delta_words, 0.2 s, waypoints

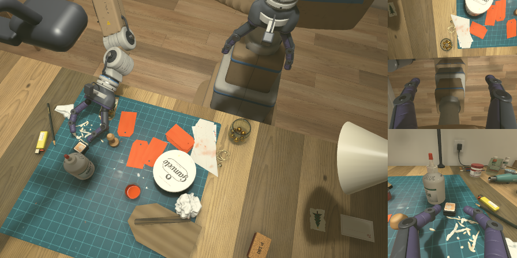R -297 667 295, -42 36 -83, -89 0 46, 44, tips 0 -30 146, 0 30 146. L 166 437 395, 0 100 0, -96 0 29, 126, tips 0 75 146, 0 -74 147. Camera 716, 4 90 43, 100 -4 0

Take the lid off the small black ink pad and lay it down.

R left 4 down 13 near 15 tipaway 0 open 1t500500500i500500500 L right 1
